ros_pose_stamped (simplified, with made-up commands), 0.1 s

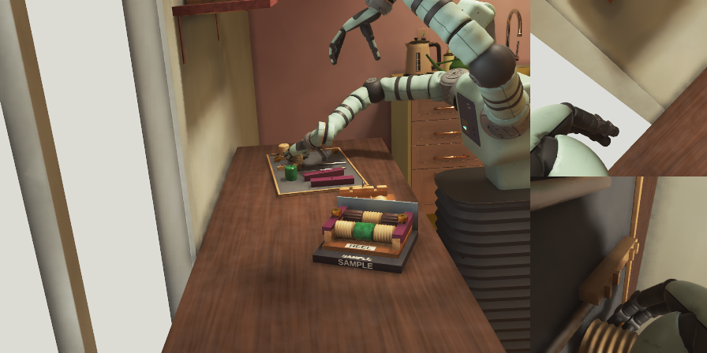R 636 -339 29, 3 -79 -62, 100 4 0, 37, tips 13 15 104, 20 64 105, 5 64 105. L 473 337 464, 0 0 -100, -100 0 0, 81, tips 13 10 103, 18 -89 104, 3 -90 105. Base. Camera 598 1672 625, 8 -95 -31, -100 -5 -8
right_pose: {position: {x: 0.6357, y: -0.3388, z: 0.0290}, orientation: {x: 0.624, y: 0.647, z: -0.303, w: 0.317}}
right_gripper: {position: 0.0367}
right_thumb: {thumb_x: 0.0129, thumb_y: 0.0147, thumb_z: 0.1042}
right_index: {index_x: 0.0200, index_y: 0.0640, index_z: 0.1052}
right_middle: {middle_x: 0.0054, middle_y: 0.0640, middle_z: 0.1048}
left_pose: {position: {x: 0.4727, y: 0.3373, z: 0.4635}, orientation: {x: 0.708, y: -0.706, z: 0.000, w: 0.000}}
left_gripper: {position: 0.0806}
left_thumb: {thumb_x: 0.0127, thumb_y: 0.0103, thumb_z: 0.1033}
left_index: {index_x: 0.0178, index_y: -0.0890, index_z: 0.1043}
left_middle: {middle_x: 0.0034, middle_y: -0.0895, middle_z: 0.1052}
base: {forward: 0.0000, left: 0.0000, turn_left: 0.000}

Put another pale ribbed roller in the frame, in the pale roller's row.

right_pose: {position: {x: 0.6341, y: -0.3364, z: 0.0423}, orientation: {x: 0.625, y: 0.648, z: -0.300, w: 0.314}}
right_gripper: {position: 0.0220}
right_thumb: {thumb_x: 0.0145, thumb_y: 0.0300, thumb_z: 0.1015}
right_index: {index_x: 0.0190, index_y: 0.0549, index_z: 0.1040}
right_middle: {middle_x: 0.0054, middle_y: 0.0550, middle_z: 0.1028}
left_pose: {position: {x: 0.4725, y: 0.3374, z: 0.4636}, orientation: {x: 0.708, y: -0.706, z: 0.000, w: 0.000}}
base: {forward: -0.0001, left: 0.0000, turn_left: 0.000}
